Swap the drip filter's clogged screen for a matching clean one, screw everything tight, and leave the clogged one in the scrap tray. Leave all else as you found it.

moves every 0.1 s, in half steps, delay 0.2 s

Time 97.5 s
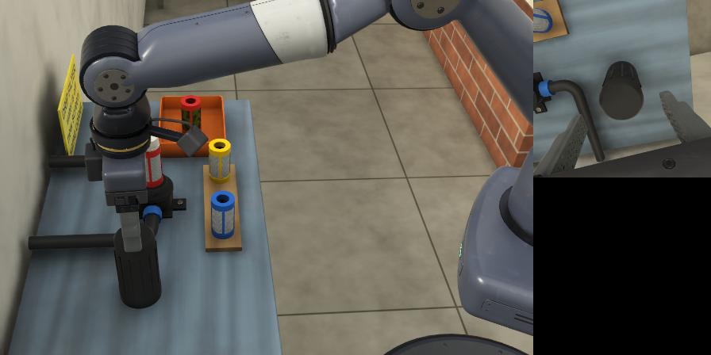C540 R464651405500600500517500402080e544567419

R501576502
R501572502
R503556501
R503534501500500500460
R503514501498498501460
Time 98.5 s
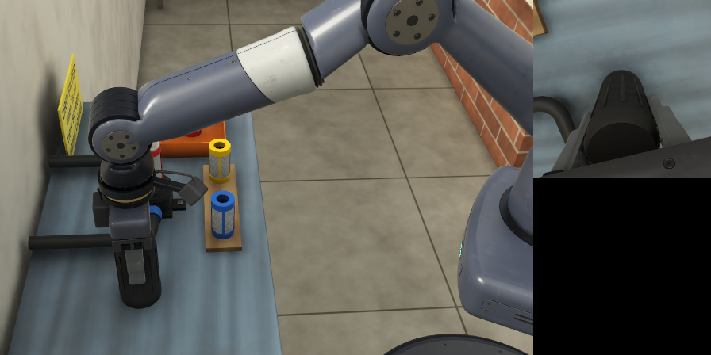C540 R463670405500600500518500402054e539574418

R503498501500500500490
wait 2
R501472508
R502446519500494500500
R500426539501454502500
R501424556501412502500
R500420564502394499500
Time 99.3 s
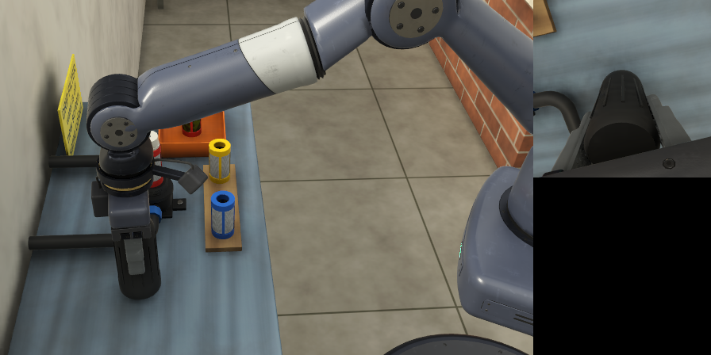C540 R463663408500600500524500403054e541570420

R501422565502390499500
R500422564502386499500
R499422566502384499500
R500428568500388500500
R499432577500384500500
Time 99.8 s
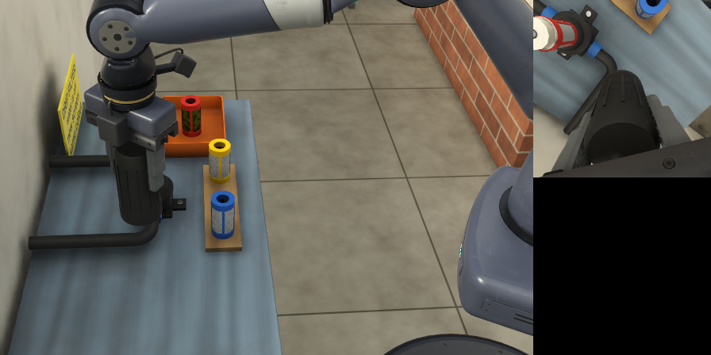C540 R463640427500600500598500480054e546563429

R501448585501386502500
R499470586503390501500
R499496566502406499500
R501516541500426500500
R502514519500458500500
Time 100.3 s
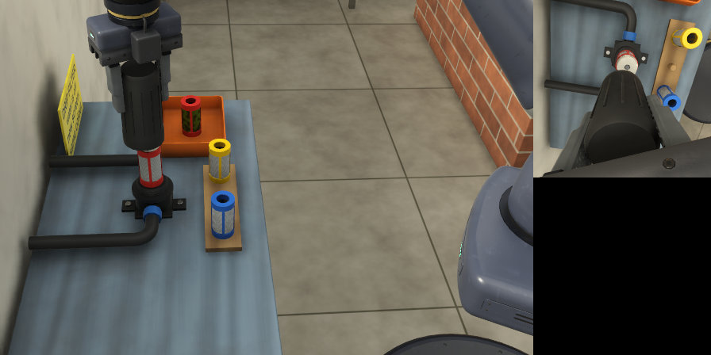C540 R462629448500600500568500573054e546563438

R504504505
hold
R503498501501500502500
hold
hold
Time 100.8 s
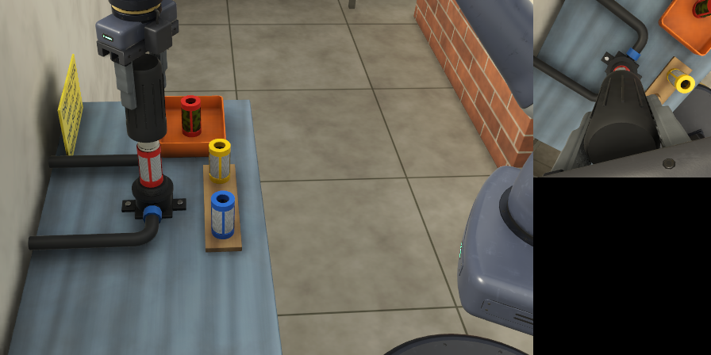C540 R462632450500600500553500584054e546563440

R502516499
R502534499
R504544500
R503548501
R503560501
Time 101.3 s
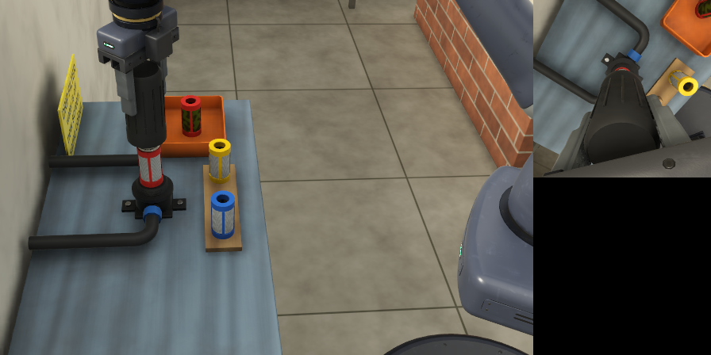C540 R462638450500600500553500584054e545564440

R503570501
R503562501
R503542501
R502528499
R502522499
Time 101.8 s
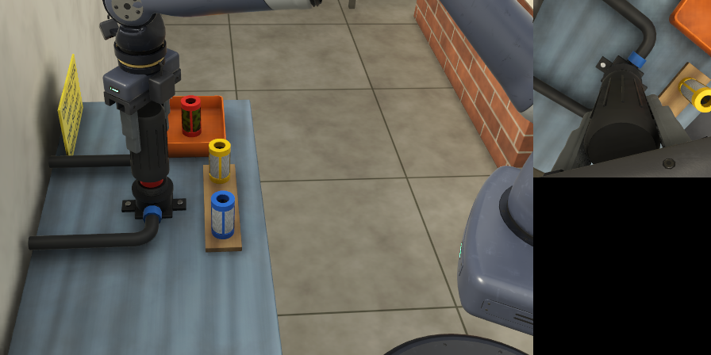C540 R462654450500600500554500584054e542568440

R503512501
hold
hold
R502502499498546501500
R502502499498592501500
